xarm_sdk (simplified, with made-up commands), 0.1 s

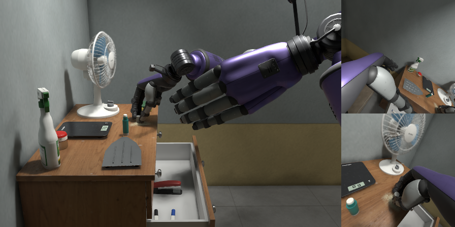R 977 -422 347, 30 12 -95, 50 -86 5, 14, tips 26 62 217, 42 102 220, 11 102 219, -17 70 113, -37 69 102. L 750 178 630, 43 -75 -50, -80 -57 17, 168, tips 26 18 216, 37 -182 218, 7 -183 219, -22 -184 213, -49 -181 180. Camera 869 1065 858, -2 -95 -32, -100 2 1
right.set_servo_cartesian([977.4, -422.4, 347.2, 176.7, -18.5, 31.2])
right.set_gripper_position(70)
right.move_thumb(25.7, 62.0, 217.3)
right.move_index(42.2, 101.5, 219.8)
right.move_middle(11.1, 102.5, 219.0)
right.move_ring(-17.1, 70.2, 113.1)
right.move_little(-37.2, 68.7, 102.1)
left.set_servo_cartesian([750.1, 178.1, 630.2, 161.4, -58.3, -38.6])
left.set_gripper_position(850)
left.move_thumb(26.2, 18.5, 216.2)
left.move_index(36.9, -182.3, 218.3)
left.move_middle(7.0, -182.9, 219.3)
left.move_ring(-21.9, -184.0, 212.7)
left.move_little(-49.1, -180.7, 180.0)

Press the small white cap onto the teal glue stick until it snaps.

right.set_servo_cartesian([978.7, -419.5, 358.9, 176.8, -18.6, 31.1])
right.set_gripper_position(0)
right.move_thumb(28.7, 91.0, 207.3)
right.move_index(39.2, 85.6, 213.8)
right.move_middle(9.9, 88.6, 213.3)
right.move_ring(-17.1, 70.2, 108.1)
right.move_little(-36.2, 69.7, 98.0)
left.set_servo_cartesian([750.1, 178.0, 630.2, 161.4, -58.3, -38.7])
